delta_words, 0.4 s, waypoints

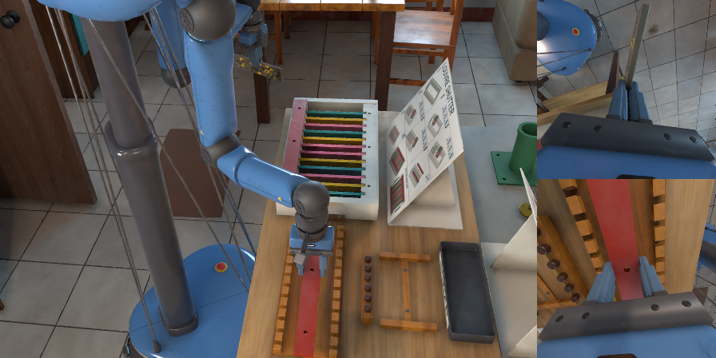R 44 1045 859, 0 100 -1, -99 0 14, 40. L -93 973 1688, 4 100 4, 59 -6 81, 7. Base. Camera 1118, -4 66 75, 100 6 0

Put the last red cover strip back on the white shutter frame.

R right 40 up 30 away 60 tipaway 1 close 10 L right 0 close 7 B500500500
